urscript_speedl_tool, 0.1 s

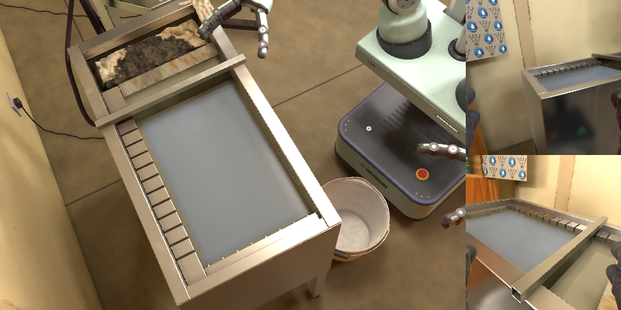R -119 1200 935, -44 21 -88, -90 -2 44, 152, tips 0 -92 177, 15 90 178, -15 90 178. L 351 1166 474, -99 7 -14, -14 5 99, 152, tips 0 92 177, 15 -91 178, -15 -91 178. Camera 2170, -9 90 44, 100 10 0

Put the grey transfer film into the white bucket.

speedl(in_tool([0.004, 0.028, 0.048, 0.27, -0.41, -0.24]), a=5) # right
rq_move(0) # right
set_thumb([0.000, 0.000, 0.000]) # right
set_index([0.000, 0.000, 0.000]) # right
set_middle([0.000, 0.000, 0.000]) # right
speedl(in_tool([0.000, 0.000, 0.000, 0.00, 0.00, 0.00]), a=5) # left
rq_move(0) # left
set_thumb([0.000, 0.000, 0.000]) # left
set_index([0.000, 0.000, 0.000]) # left
set_middle([0.000, 0.000, 0.000]) # left
